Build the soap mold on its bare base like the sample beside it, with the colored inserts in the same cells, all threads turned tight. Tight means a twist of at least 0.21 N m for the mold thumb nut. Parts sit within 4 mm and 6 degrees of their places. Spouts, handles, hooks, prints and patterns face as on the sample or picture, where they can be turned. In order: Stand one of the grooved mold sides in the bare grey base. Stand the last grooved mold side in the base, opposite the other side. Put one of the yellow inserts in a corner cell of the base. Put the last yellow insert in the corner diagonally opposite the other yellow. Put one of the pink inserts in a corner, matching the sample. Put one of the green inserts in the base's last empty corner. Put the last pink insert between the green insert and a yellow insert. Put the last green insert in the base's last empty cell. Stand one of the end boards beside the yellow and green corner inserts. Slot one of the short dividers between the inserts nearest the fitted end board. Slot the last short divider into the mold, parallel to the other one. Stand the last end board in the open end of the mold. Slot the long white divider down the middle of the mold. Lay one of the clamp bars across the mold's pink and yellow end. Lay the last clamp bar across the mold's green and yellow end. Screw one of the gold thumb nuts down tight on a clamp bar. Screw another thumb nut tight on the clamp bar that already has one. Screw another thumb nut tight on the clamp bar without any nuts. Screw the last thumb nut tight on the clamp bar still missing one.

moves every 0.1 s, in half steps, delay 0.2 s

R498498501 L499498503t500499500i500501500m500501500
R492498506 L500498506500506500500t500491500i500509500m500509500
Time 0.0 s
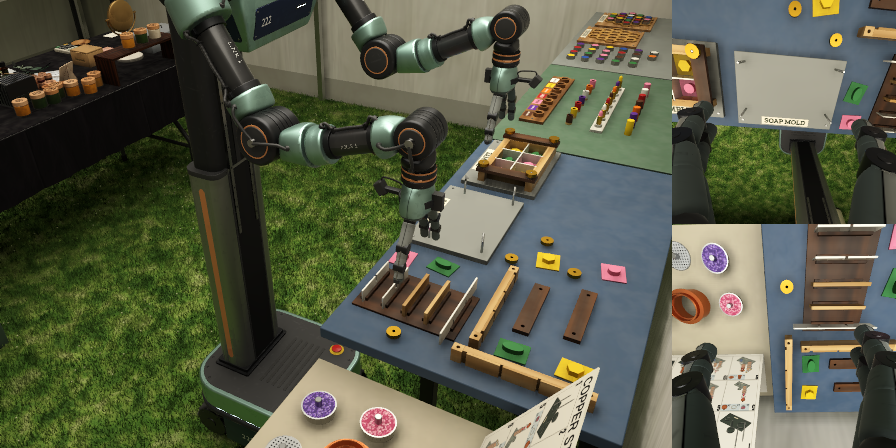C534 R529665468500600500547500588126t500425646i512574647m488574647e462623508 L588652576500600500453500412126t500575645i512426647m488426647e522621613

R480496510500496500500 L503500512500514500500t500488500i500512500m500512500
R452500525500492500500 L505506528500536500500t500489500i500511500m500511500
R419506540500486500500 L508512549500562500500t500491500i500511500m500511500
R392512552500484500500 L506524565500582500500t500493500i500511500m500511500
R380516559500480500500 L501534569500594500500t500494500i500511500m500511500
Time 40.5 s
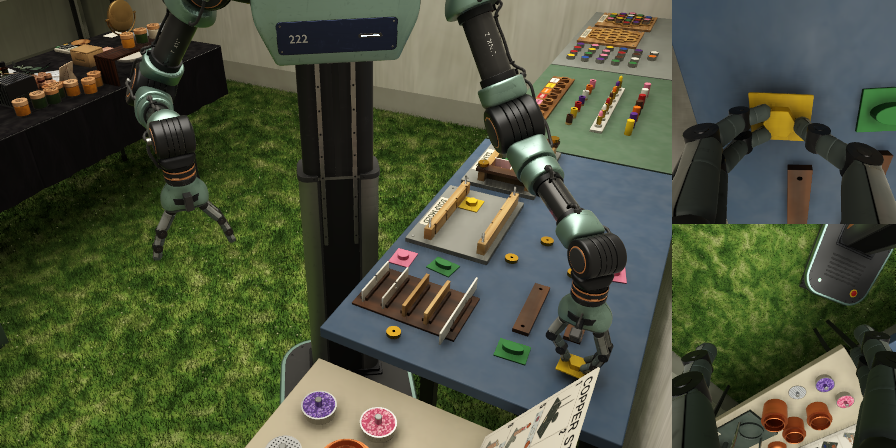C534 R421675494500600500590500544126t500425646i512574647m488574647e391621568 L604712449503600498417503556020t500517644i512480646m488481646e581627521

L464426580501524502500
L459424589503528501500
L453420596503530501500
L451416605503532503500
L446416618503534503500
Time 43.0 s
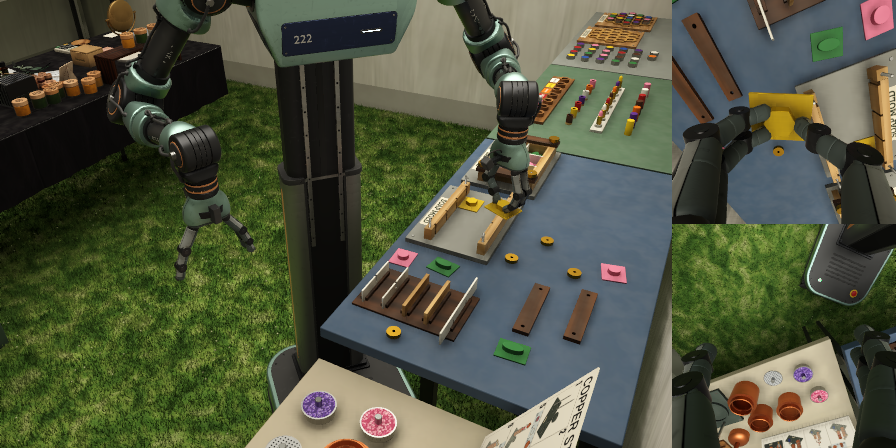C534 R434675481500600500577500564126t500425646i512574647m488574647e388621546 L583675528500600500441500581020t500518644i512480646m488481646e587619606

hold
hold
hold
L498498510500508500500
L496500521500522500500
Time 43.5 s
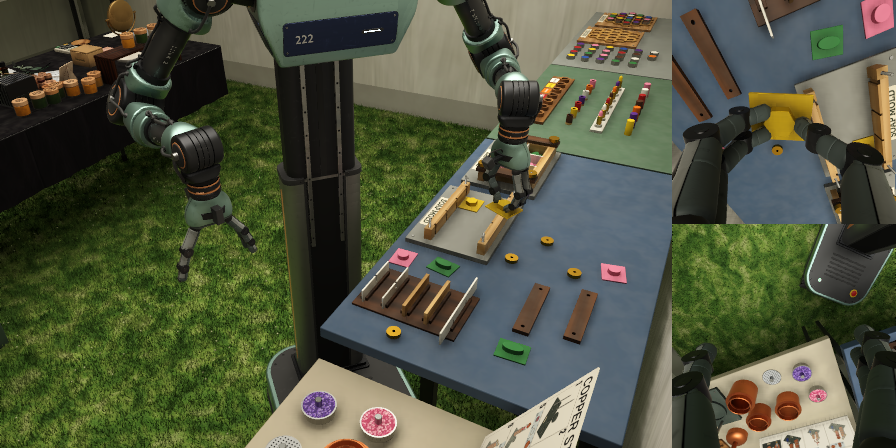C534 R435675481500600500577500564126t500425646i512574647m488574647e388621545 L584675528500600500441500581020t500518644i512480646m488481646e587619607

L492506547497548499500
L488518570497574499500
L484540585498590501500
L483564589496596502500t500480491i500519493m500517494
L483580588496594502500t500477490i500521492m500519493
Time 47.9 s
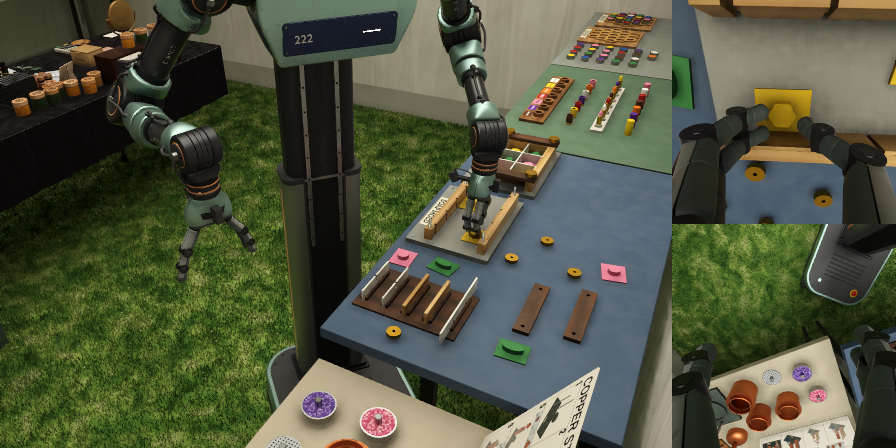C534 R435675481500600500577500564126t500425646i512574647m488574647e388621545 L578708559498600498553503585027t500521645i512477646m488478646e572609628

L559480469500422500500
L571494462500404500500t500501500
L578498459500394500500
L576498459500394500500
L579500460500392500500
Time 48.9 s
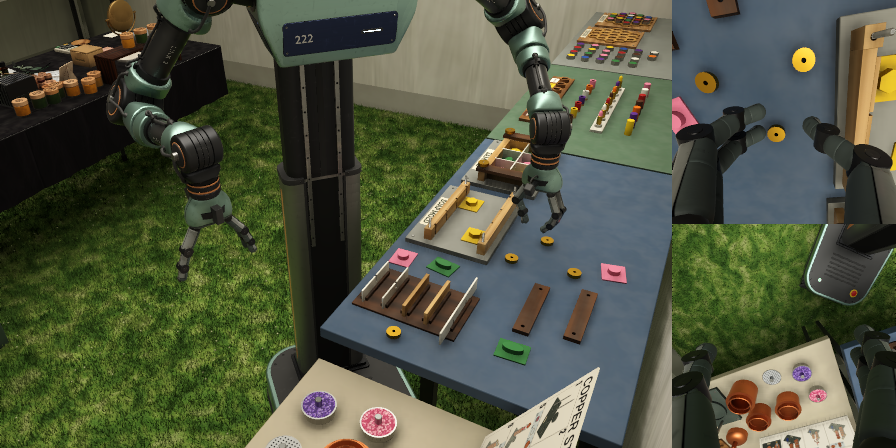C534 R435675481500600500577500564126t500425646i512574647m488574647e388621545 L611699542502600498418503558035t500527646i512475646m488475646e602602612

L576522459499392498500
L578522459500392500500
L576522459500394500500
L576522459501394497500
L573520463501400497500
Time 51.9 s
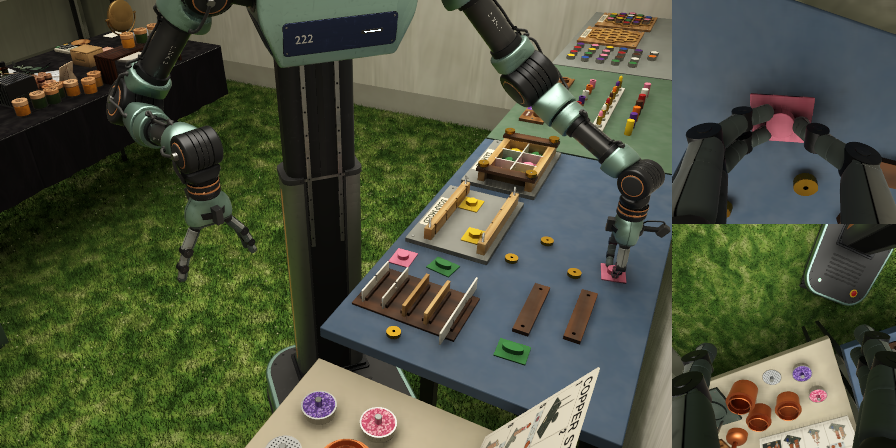C534 R435675481500600500577500564126t500425646i512574647m488574647e388621545 L650718522501600504470504405018t500516644i512483646m488481646e600621568

L451452529500504500500t500483493m500515495
L427452539500506500500t500481491i500515494m500517494
L408454549500506500500t500478490i500518493m500519493
L392456554498506501500t500476488i500519492m500521492
L387468556498508501500
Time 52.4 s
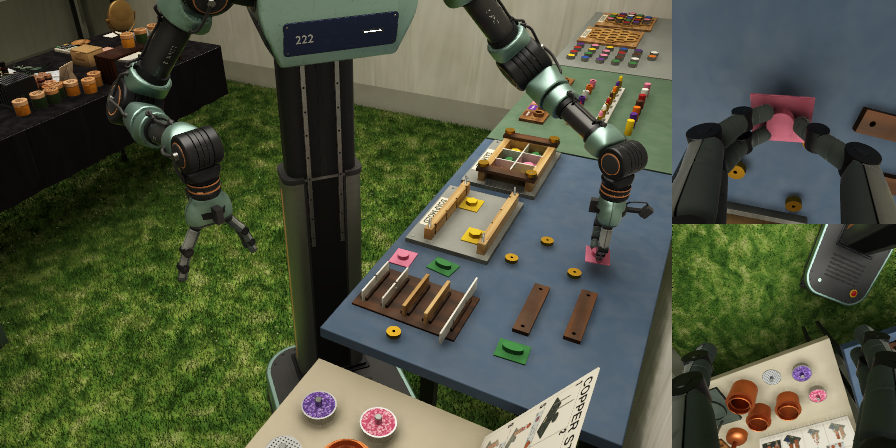C534 R435675481500600500577500564126t500425646i512574647m488574647e388621545 L639707528502600504466504406018t500517644i512482646m488481646e601619586

L381480558501510502500
L384492560501508502500t500477489
L386498559501508502500
L384500560501508502500t500480491i500516494m500518494
L384498560501508502500t500484494i500512496m500514496
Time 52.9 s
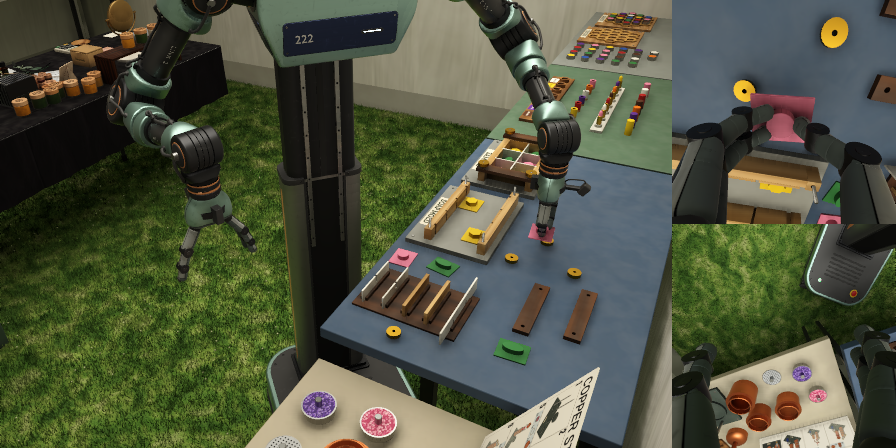C534 R435675481500600500577500564126t500425646i512574647m488574647e388621545 L606702544502600504459504409018t500517644i512483646m488481646e596608613

L386498559500508500500
L386498559500508500500m500514495
L389502555500508500500
L396508552501508502500
L417514541501506502500t500485494i500511496m500513495
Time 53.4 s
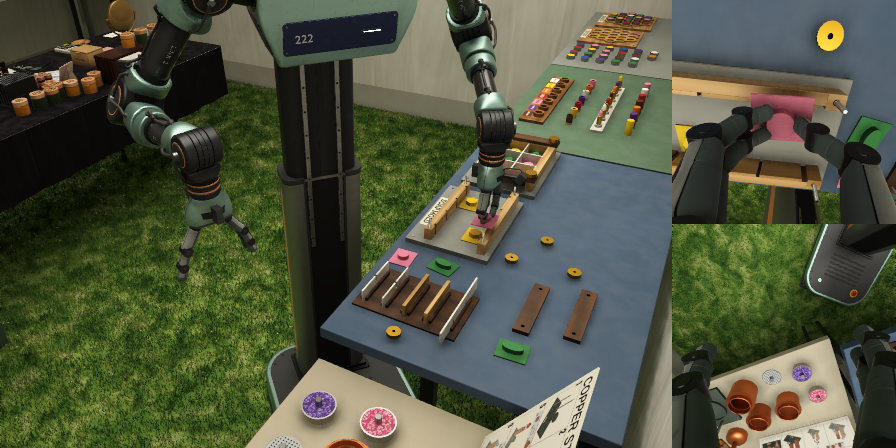C534 R435675481500600500577500564126t500425646i512574647m488574647e388621545 L579702558502600503453504412019t500517645i512482646m488481646e576609626

L450514525t500486494
L477510512
hold
L503502501
hold
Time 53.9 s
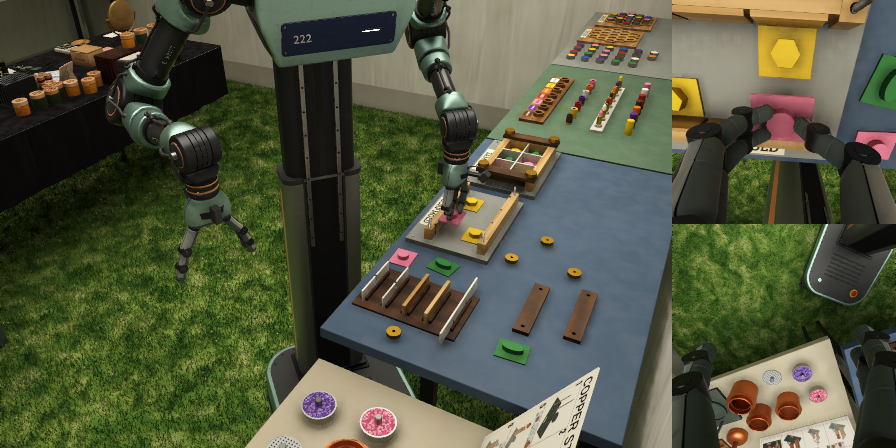C534 R434675481500600500577500564126t500425646i512574647m488574647e388621545 L563705565502600503450504413019t500517645i512482646m488481646e550609632

hold
L499502498
L499508498
L501516497
L502522499
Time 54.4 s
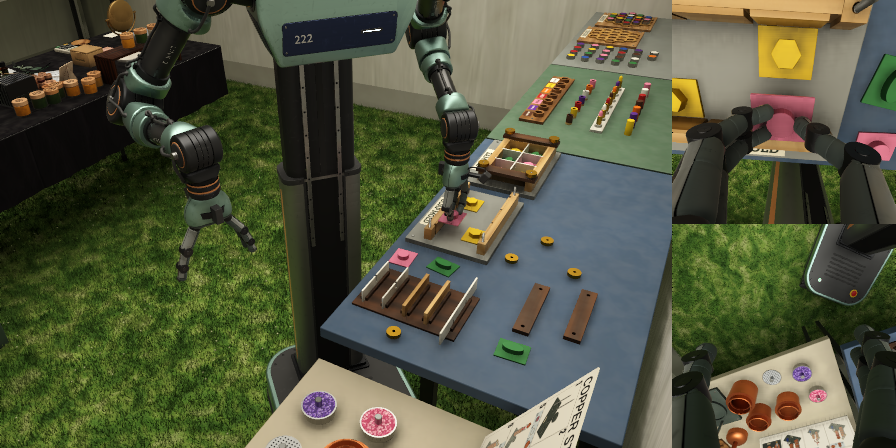C534 R435675481500600500577500564126t500425646i512574647m488574647e388621545 L564705565502600504450504413019t500517645i512482646m488481646e550609632

L502526499
L500526500
L500524500
L500520500
L500514500
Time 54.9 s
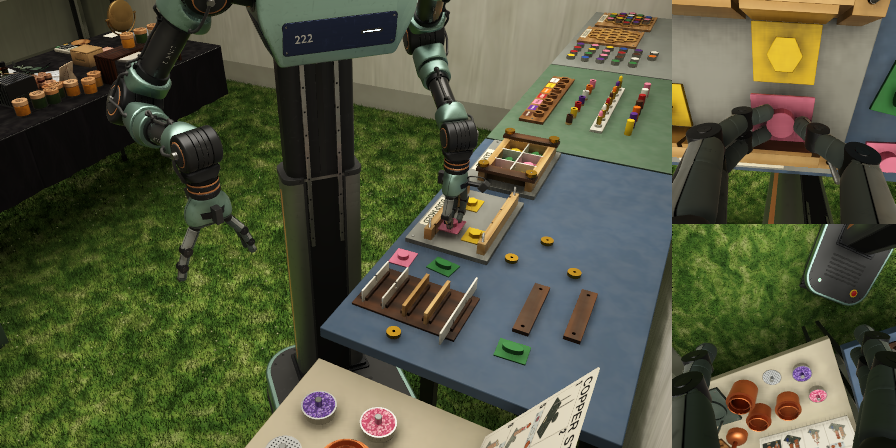C534 R435675481500600500577500564126t500425646i512574647m488574647e388621545 L564712565502600504450504413019t500517645i512482646m488481646e548612629

L500508500
L500504500
hold
hold
Lt500490496i500508497m500509497
L502498499t500497499i500502499m500503499
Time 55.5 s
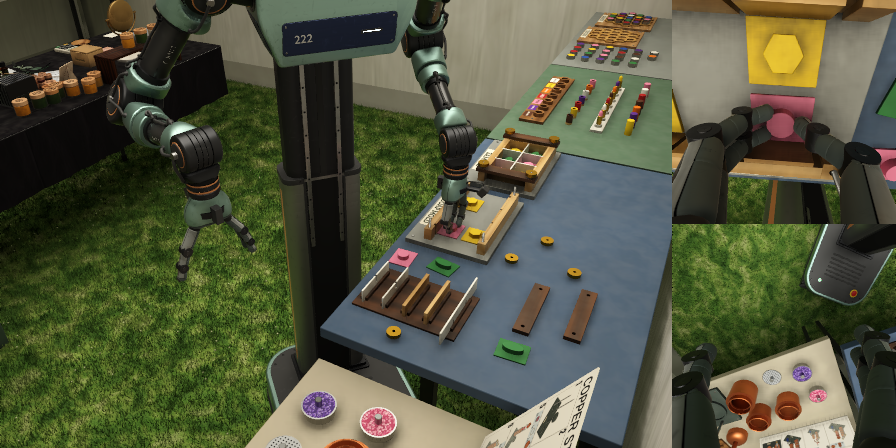C534 R435675481500600500577500564126t500425646i512574647m488574647e388621545 L564714565502600504450504413019t500517645i512482646m488481646e547613628

Lt500501500i500499500m500499500
L500496500t500502500i500498500m500498500
L500486500t500503500i500497500m500497500
L500472500500502500500t500500499i500500499m500500499
L502446488500506500500t500506500i500495500m500495500
L505428470500514500500t500510500i500491500m500492500
L511438433500528500500t500511501
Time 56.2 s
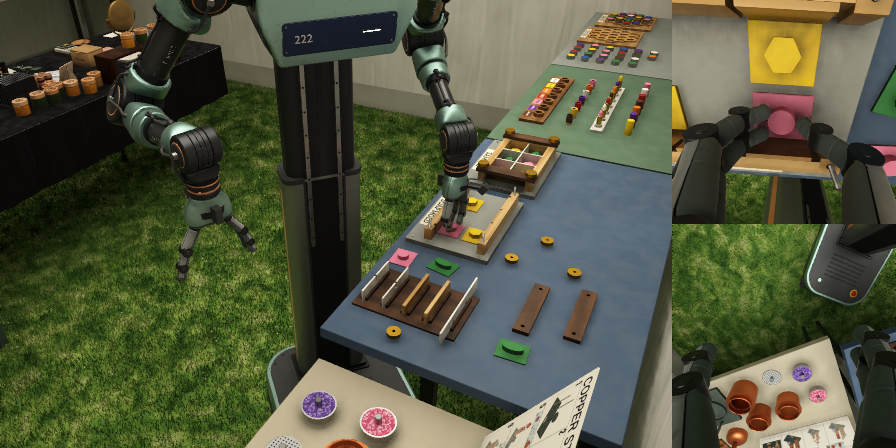C534 R435675481500600500577500564126t500425646i512574647m488574647e388621545 L564711564502600503450504414025t500520645i512479646m488478646e548612629

L514458399500544500500
L516478372500554500500i500497500
L516494367500556500500
L518500362500556500500m500499500
L518500367500556500500
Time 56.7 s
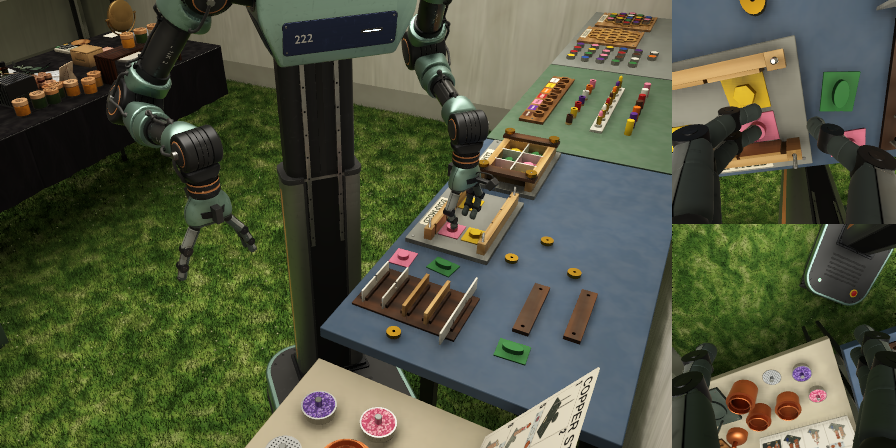C534 R435675481500600500577500564126t500425646i512574647m488574647e388621545 L566698545503600502427504432043t500531646i512471646m488470646e547622619

L518500367500558500500
L518502367500558500500
L518510367500558500500
L518518367498558501500
L517528365498558501500
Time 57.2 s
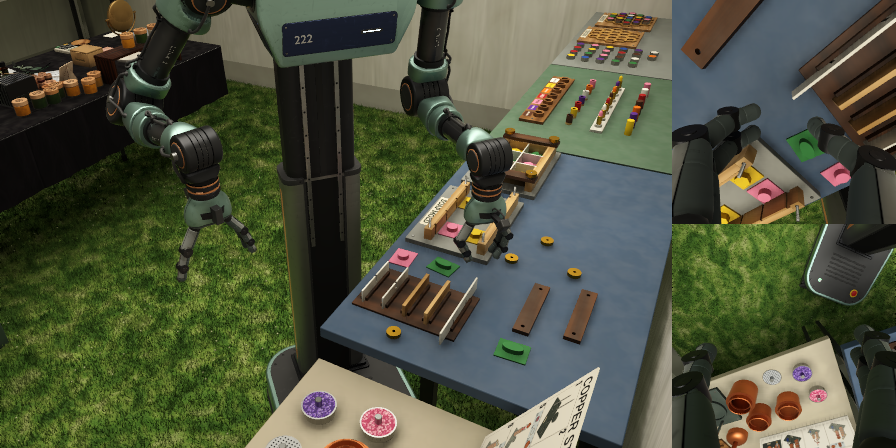C534 R435675481500600500577500564126t500425646i512574647m488574647e388621545 L571699509504600501403504477044t500531646i512470646m488470646e546637584

L517536369498556501500
L516536378497554499500
L516532389497550499500
L512524419498536501500
L506514456500520500500
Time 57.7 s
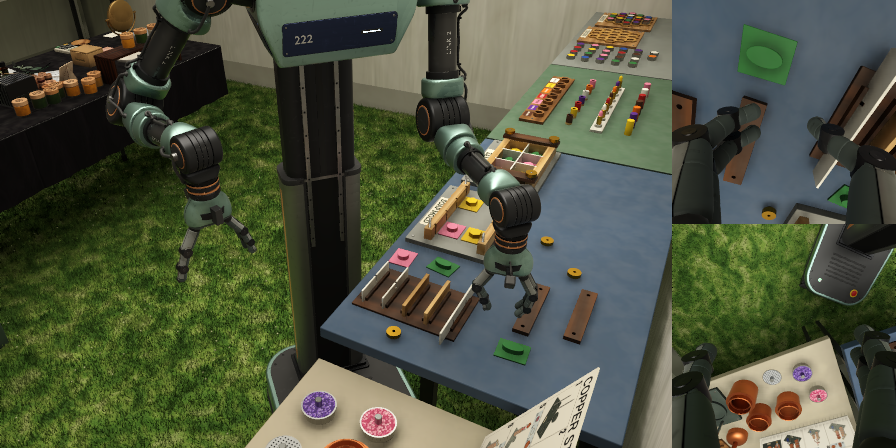C534 R435675481500600500577500564126t500425646i512574647m488574647e388621545 L576707474503600500404503528044t500531646i512470646m488470646e552636550

L503506486
L499498498497502499500
L500498504
hold
hold
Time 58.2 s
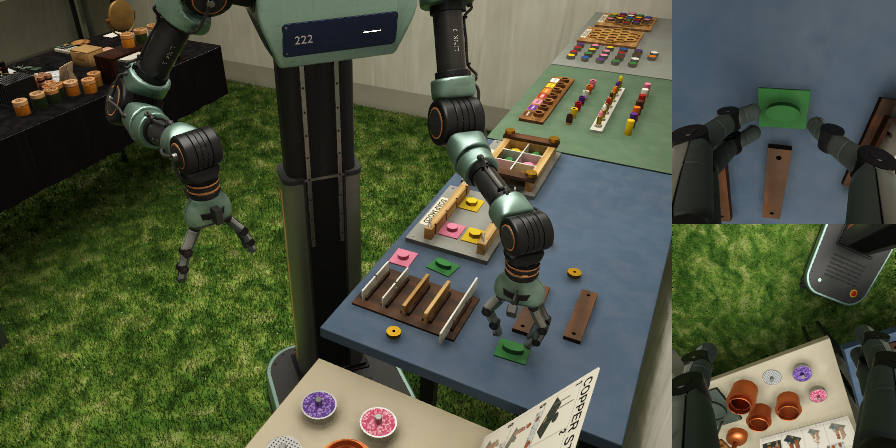C534 R435675481500600500577500564126t500425646i512574647m488574647e388621545 L578710462503600499411504545044t500531646i512470646m488470646e555632537

hold
L501512502
L502526504
L502530504
L501526502t500496500i500503501m500504501
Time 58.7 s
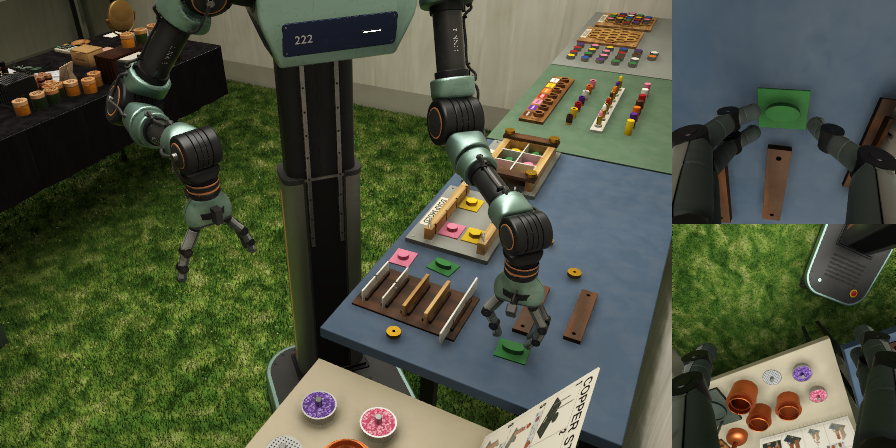C534 R435675481500600500577500564126t500425646i512574647m488574647e388621545 L578713462503600498411504545044t500531646i512470646m488470646e556631537

L501520502t500489500i500510501m500511501
L501512502t500492498i500505499m500506499
Lt500498500i500502500m500503500
Lt500493498i500505499m500506498
L502500504t500481494i500514496m500516496
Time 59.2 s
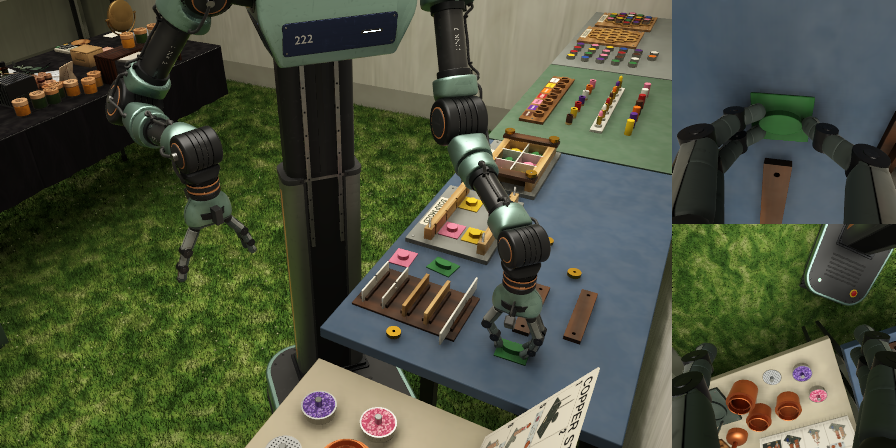C534 R435675481500600500577500564126t500425646i512574647m488574647e388621545 L578718462503600498411504545034t500526645i512475647m488475647e557630535

Lt500471487i500523492m500524491
L501498502t500468485i500525491m500526490
L501490502i500522492
L501476502t500469486m500523492
L499446503t500470486i500520492
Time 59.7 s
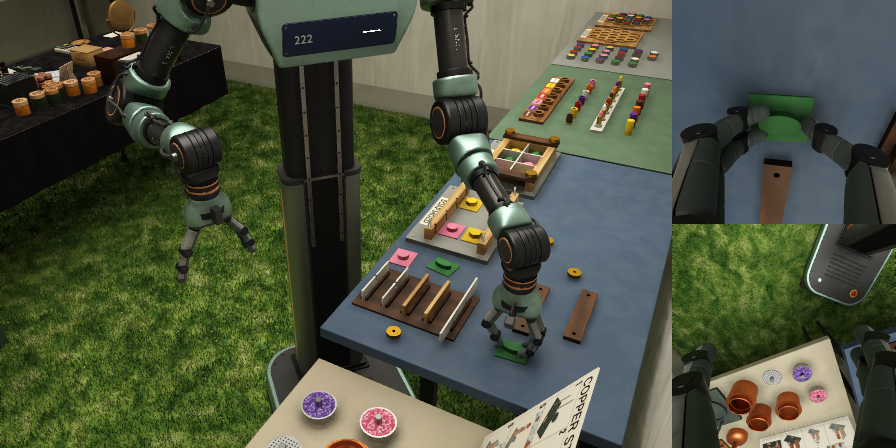C534 R435675481500600500577500564126t500425646i512574647m488574647e388621545 L578718462503600498411504545030t500525645i512479646m488477646e557630535

L499420503t500471487i500520493
L501404502i500519493m500522492
L501402502
L501424502
L501452502
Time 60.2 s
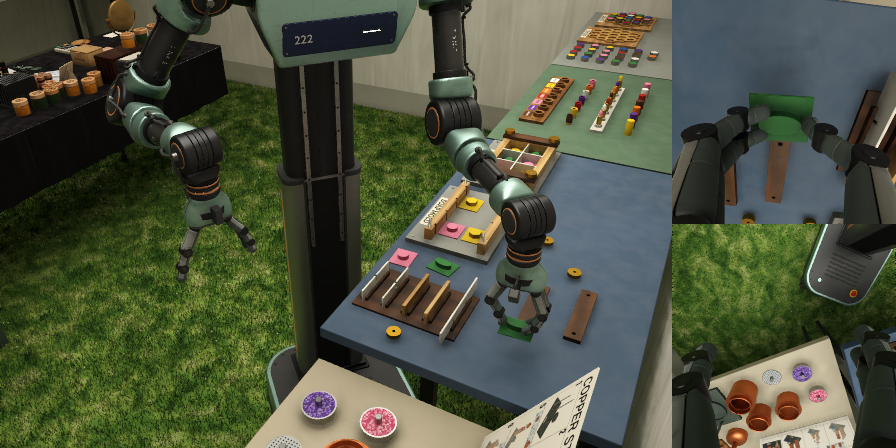C534 R435675481500600500577500564126t500425646i512574647m488574647e388621545 L578700462504600498411504545030t500525645i512479646m488477646e555632539

L501478502
L500490500
hold
hold
hold
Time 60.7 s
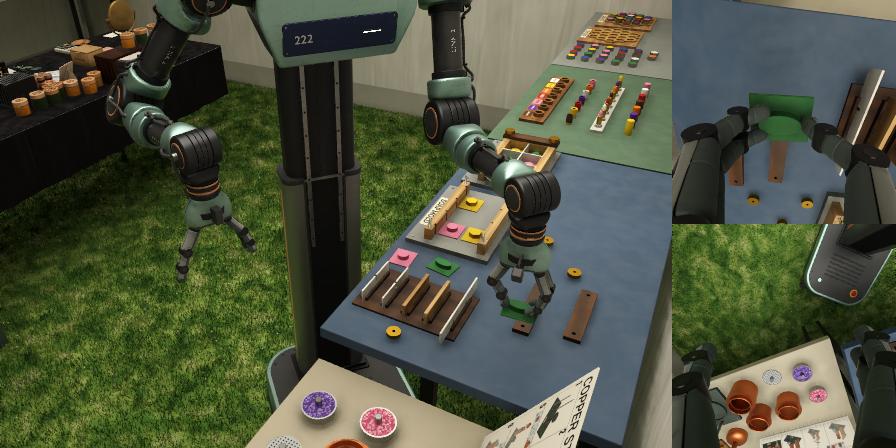C534 R435675481500600500577500564126t500425646i512574647m488574647e388621545 L578691462503600498411504545030t500525645i512479646m488477646e554633540

hold
hold
L502498504
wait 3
B499497503
B497489510
B495476521
B493462532
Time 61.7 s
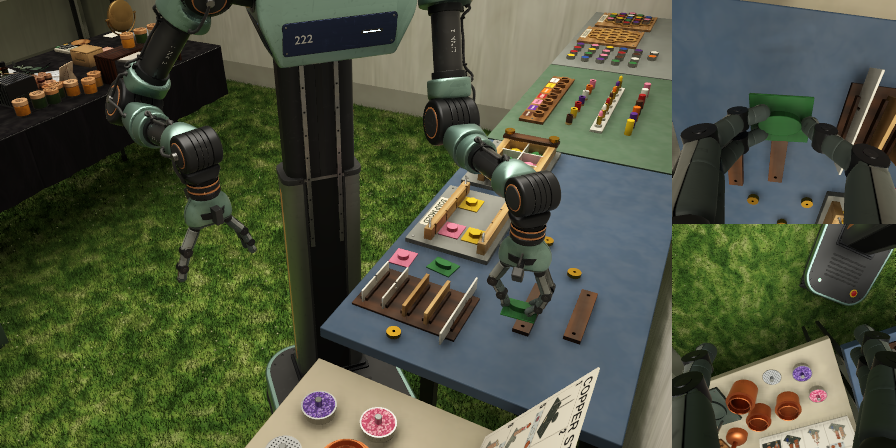C534 R435675480500600500576500565126t500425646i512574647m488574647e388621545 L578692463503600498411504544030t500525645i512479646m488477646e553633540

B490451541
B489443548
B488438553
B488437554
B488437554
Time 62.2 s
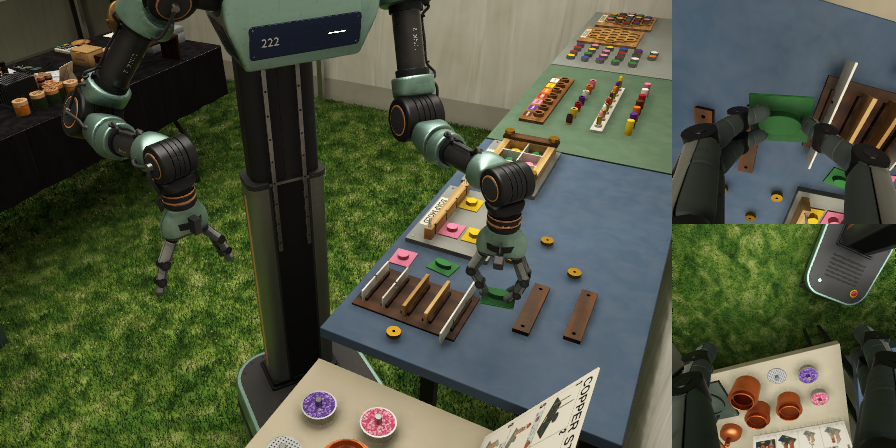C534 R424675471500600500567500575126t500425646i512574647m488574647e370620530 L568691473504600499405504532030t500525645i512479646m488477646e536633545

B490442551
B491447547
B492456539
B493467528
B495479518
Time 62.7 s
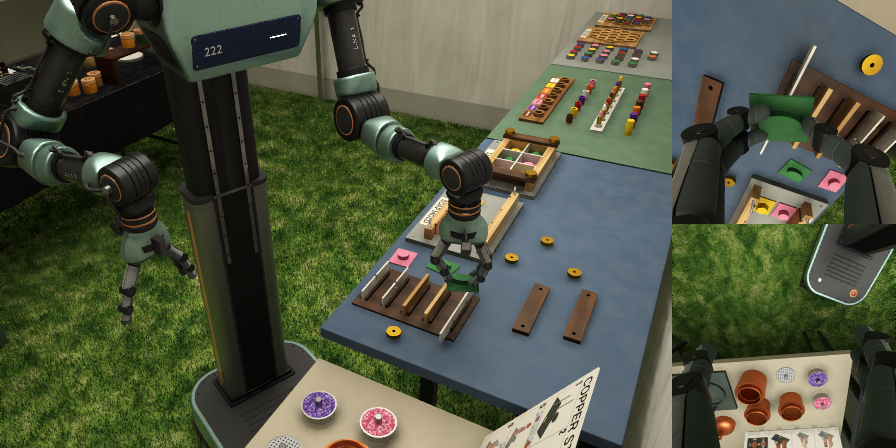C534 R412675455500600501552499586126t500425646i512574647m488574647e349621502 L553691484504600500401504514030t500525645i512479646m488477646e508633549

hold
hold
hold
L502500504
hold
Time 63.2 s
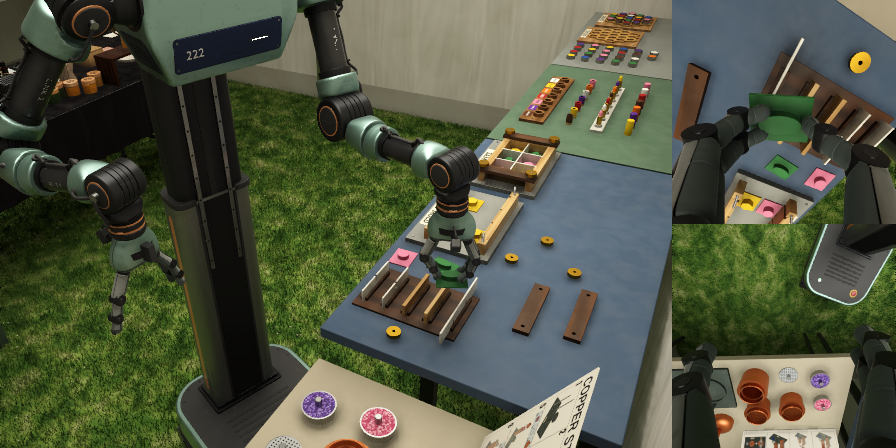C534 R410675451500600500548499588126t500425646i512574647m488574647e343621494 L550691487504600500401504509030t500525645i512479646m488477646e499633550

hold
hold
hold
hold
L502500506
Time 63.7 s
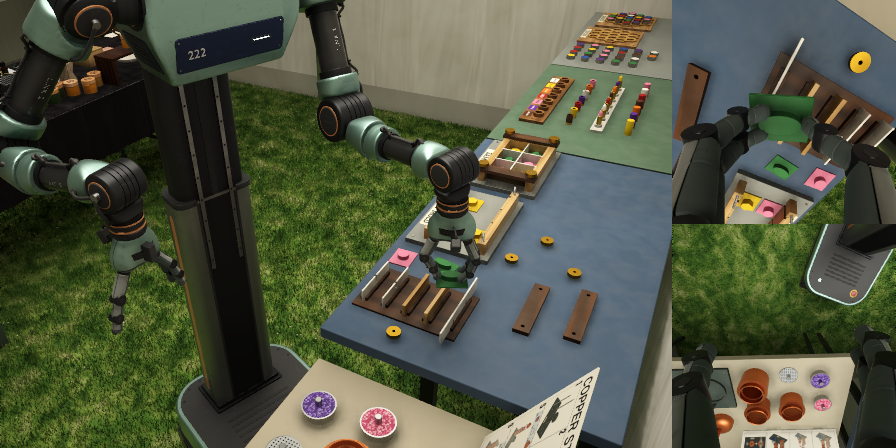C534 R409675451500600501548499588126t500425646i512574647m488574647e343621494 L549691486504600500401504509030t500525645i512479646m488477646e499633550

L505498513500496500500
L512498528500492500500
L526498563500480500500
L541500598500470500500
L552498619500462500500
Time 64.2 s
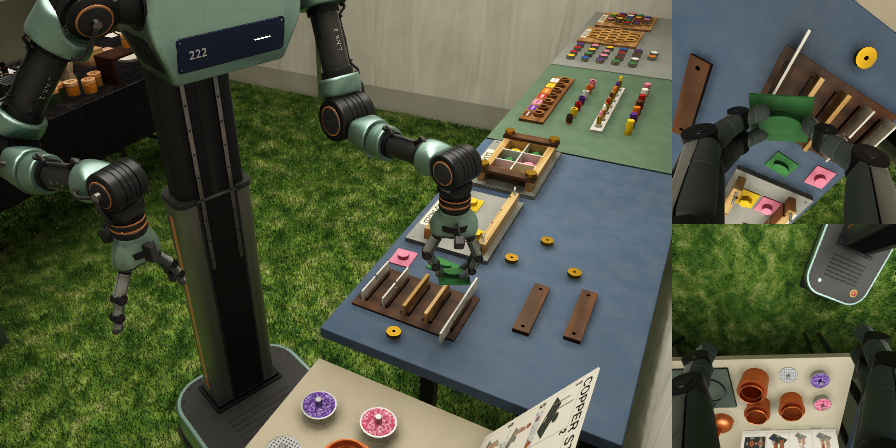C534 R410675451500600501548499588126t500425646i512574647m488574647e343621494 L551691490504600500400504505030t500525645i512479646m488477646e499633552

L556498622498460501500
L556500624500460500500
L557500626500460500500
L555498626500460500500
L554498623500460500500
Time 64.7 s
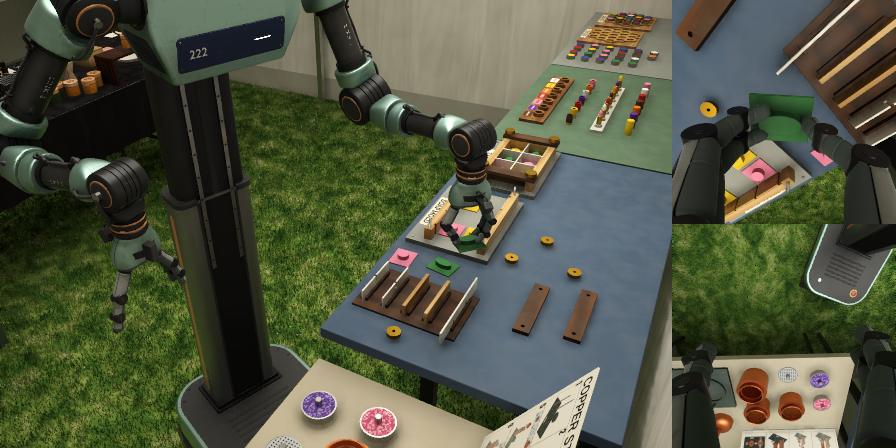C534 R410675451500600500548500588126t500425646i512574647m488574647e343621494 L565692521504600501405504471030t500525645i512479646m488477646e510634578

L555500626500458500500
L554504625500458500500
L555516626500458500500
L554526625500460500500
L554534623500460500500
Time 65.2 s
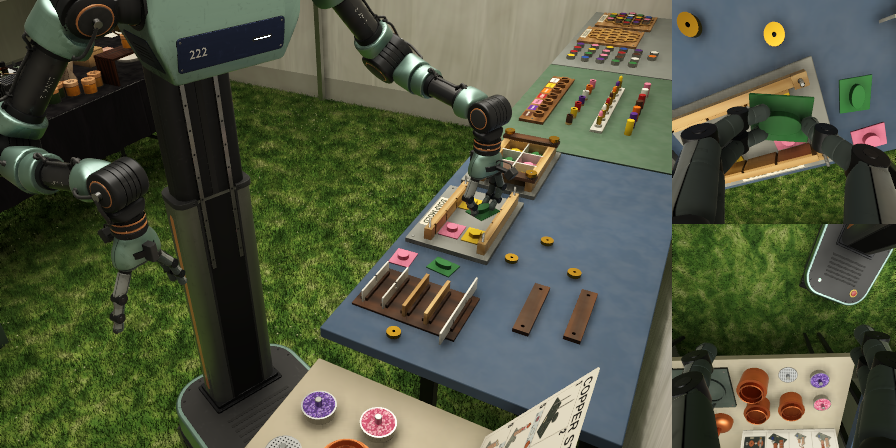C534 R410675451500600500548500588126t500425646i512574647m488574647e343621493 L579692554503600502422504438030t500525645i512479646m488477646e524620608

L555538620500460500500
L545538602500466500500
L534536581501474497500
L519524546501486497500
L506512519
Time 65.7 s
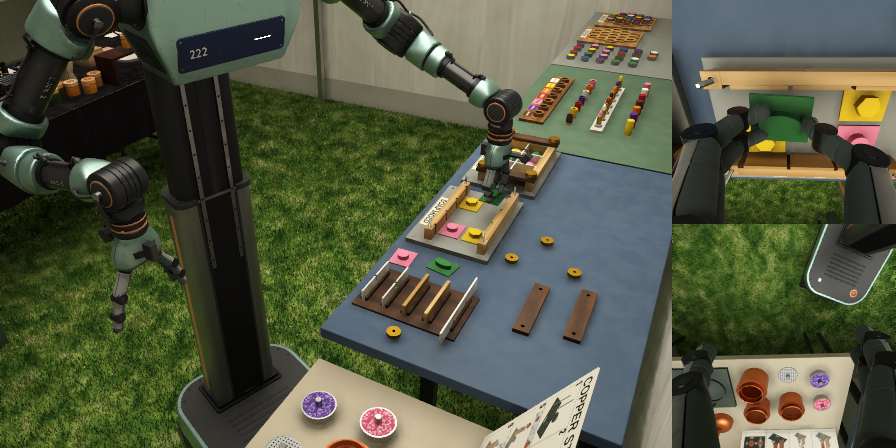C534 R410675451500600500548500588126t500425646i512574647m488574647e343621494 L592702583501600503447503415030t500525645i512479646m488477646e531608619

L499502503
hold
L497498499
hold
L498498501500498500500
